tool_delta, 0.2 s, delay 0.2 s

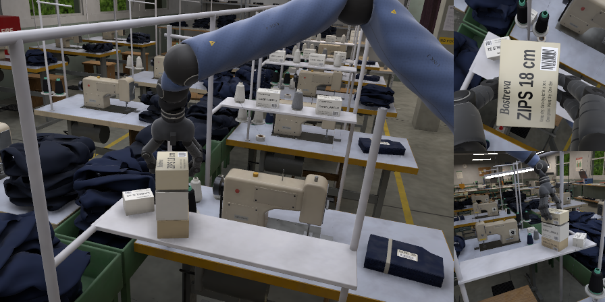R -128 471 1004, -4 95 31, 99 0 12, 83, tips 0 -55 177, 15 50 178, -15 50 178. Camera 670, 2 38 92, 100 -5 0

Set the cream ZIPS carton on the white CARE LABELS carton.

R497500507500500500485t500521498i500483498m500482498
